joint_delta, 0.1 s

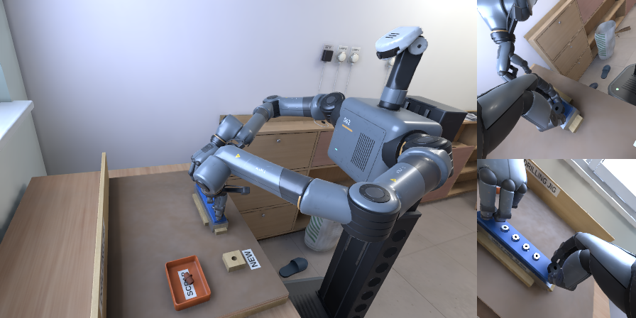R joints 45 65 -57 116 46 -55 48, 597 -151 107, 1 4 -100, 94 33 3, 20, tips 16 29 123, 25 66 125, 6 65 124, -14 43 57. L joints 70 45 -67 85 113 -68 -57, 565 36 102, -5 2 -100, 24 97 1, 20, tips 17 -28 124, 25 -65 125, 6 -64 124, -14 -43 56. Torso joints 693. Base. Camera 711 678 637, -25 -85 -46, -97 22 12

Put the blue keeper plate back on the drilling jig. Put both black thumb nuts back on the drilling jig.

R486416503498342293784485t503511497i500493498m500497499r500500500 L532375517317527293230485t501487497i500507498m500503499r500500500 B500500500
